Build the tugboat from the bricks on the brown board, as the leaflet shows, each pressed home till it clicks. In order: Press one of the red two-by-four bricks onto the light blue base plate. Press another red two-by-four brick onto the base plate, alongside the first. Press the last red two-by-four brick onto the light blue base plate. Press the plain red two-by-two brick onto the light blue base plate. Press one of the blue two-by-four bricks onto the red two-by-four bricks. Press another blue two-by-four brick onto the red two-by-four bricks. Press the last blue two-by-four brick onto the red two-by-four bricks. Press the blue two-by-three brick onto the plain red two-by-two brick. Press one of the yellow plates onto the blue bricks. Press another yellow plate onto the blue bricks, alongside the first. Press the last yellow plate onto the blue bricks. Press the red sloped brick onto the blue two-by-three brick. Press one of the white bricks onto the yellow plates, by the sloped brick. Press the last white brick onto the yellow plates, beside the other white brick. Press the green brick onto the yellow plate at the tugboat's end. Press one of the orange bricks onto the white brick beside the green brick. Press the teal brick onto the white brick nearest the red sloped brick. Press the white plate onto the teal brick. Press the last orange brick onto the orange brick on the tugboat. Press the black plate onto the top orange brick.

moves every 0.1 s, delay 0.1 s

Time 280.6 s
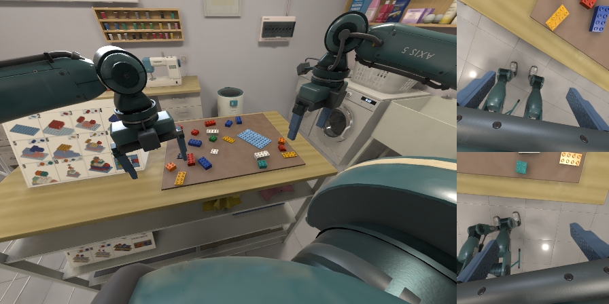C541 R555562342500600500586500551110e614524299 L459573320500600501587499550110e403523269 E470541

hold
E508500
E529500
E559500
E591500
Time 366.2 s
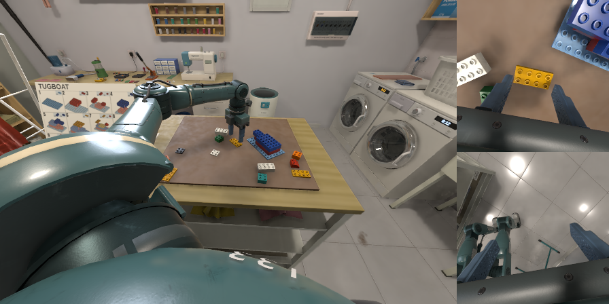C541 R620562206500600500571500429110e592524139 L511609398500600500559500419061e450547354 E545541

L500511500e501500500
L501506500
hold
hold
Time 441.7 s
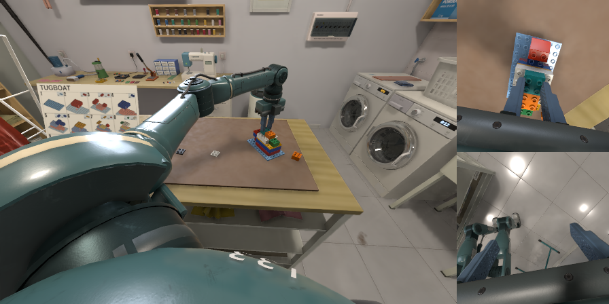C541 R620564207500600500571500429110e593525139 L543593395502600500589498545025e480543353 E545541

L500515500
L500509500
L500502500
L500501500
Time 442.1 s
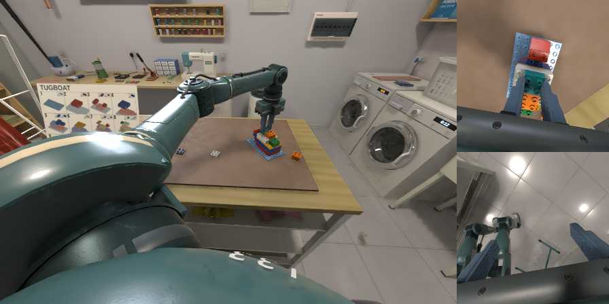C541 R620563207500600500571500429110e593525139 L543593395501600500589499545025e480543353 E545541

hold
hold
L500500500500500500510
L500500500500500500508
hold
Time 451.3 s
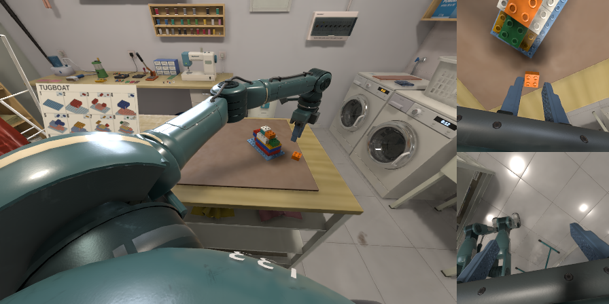C541 R620563206500600500571500429110e593525139 L572596374500600500567500575029e503544343 E545541

L510529493500492500500
L503520498500495500500
L500509500
L500502500
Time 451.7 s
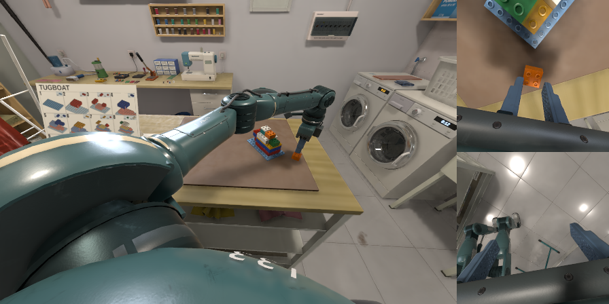C541 R620563206500600500571500429110e593525138 L575605372500600500560500580029e507548341 E545541

hold
hold
L500505499
L500510499
L500512499
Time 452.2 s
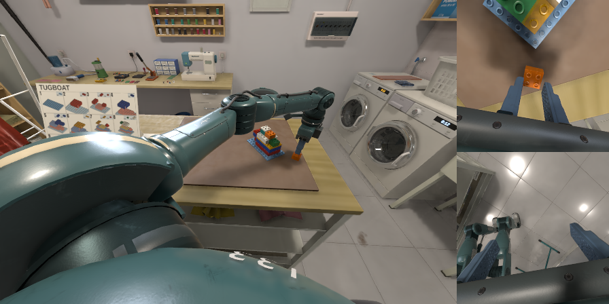C541 R620563206500600500571500429110e593525139 L575607372500600500560500580029e506549341 E545541

L500511500
L500507500
L500504500
hold
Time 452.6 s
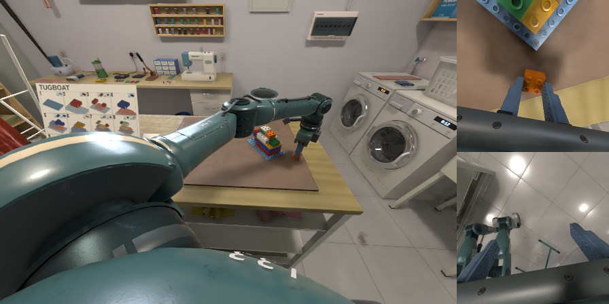C541 R620563206500600500571500429110e593525138 L575611372500600500560500580029e507551341 E545541

hold
L500500500500499500470
hold
hold
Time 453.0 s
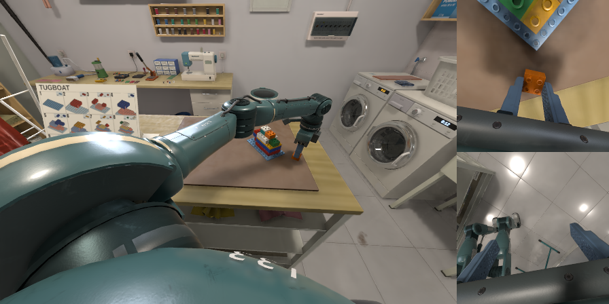C541 R620563206500600500571500429110e593525138 L575611372500600500559500580025e507551341 E545541

hold
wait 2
L500488500500502500500
L500475500500504500500
L499462501500508500500
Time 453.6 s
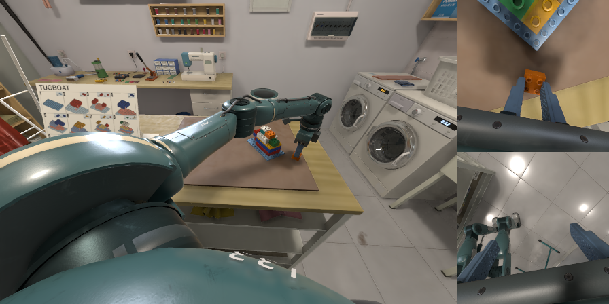C541 R620563206500600500571500429110e593525138 L575607372500600500561500579024e506549341 E545541

Re500500500 L496457502500511500500e495476504
L487457507500513500500
L476463512500513500500
L466475516499513500500
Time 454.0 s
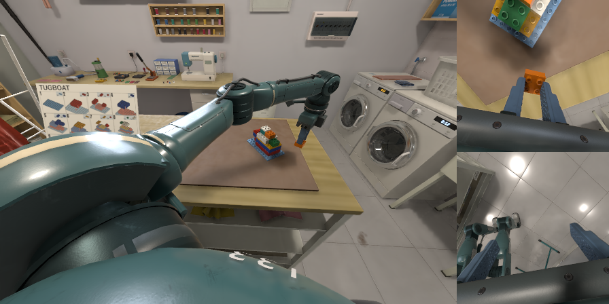C541 R620564206500600500571500429110e593525139 L571590374500600501573500568024e500540345 E545541

L460484519499513500500
L458488521499513500500
L460490520499512500500
L469498515500509501500e474497507
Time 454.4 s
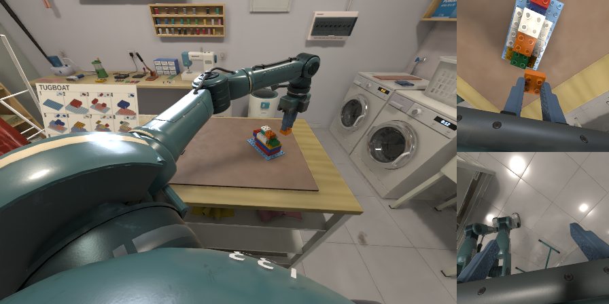C541 R620563206500600500571500429110e593525138 L554582383501600500585499553024e485538351 E545541

L480507510500506501500
L491507505500504500500
hold
hold
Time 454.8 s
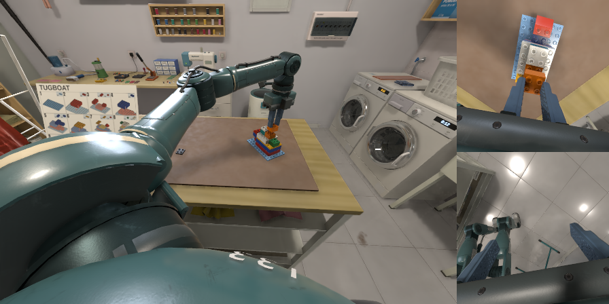C541 R620564206500600500571500429110e593525138 L547584387500600500589500545024e480538353 E545541

hold
L499504500
L498507501
L499508501
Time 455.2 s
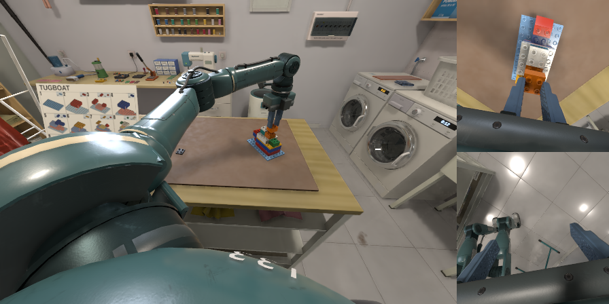C541 R620564206500600500571500429110e593525138 L547585387500600500589500545024e480539353 E545541

L500506501
L500505500
L499504500
L499503500
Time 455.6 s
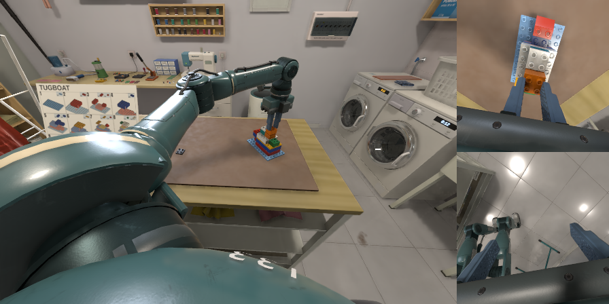C541 R620564206500600500571500429110e593525139 L547587387501600500589499545024e479540353 E545541

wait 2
L499501501
L499499501
hold
L500500500
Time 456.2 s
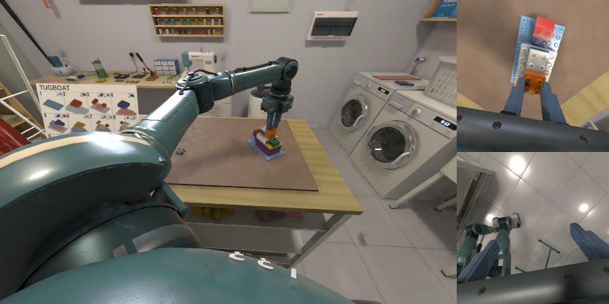C541 R620564206500600500571500429110e593525138 L546587387500600500589500545024e479540353 E545541

L500502500
L500503500
hold
L500502500
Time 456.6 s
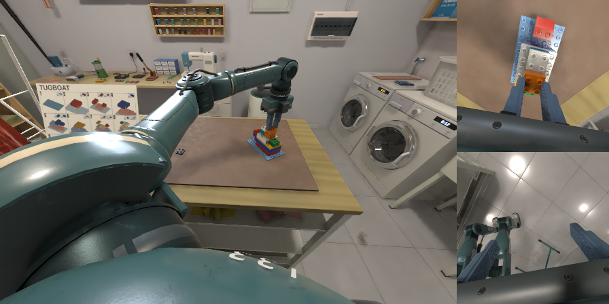C541 R620564206500600500571500429110e593525139 L546588387501600500589500545024e479540353 E545541

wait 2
L500507500
L500511500
L500515500
L500516500
L500517500
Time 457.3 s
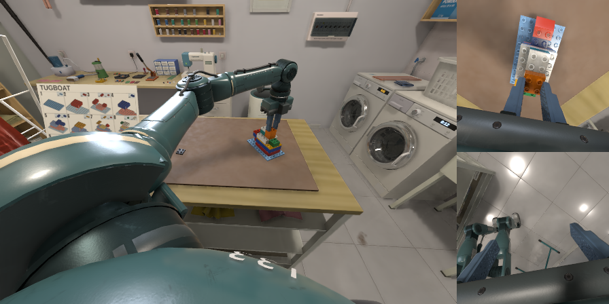C541 R620564207500600500571500429110e593525139 L547589388501600501589499545025e480541354 E545541

L500516500
L499509500
L500502500
L500501500
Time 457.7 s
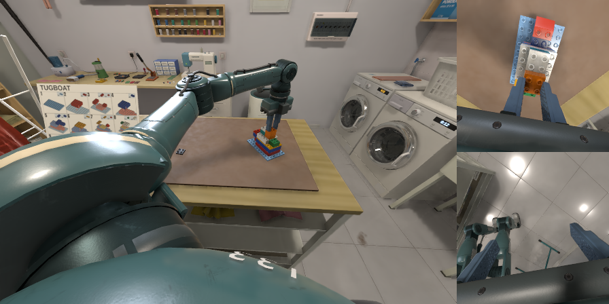C541 R620564207500600500571500429110e593525139 L546588387501600501589499545024e479541353 E545541

hold
hold
hold
L500501500499500500510
L500501500499500500508
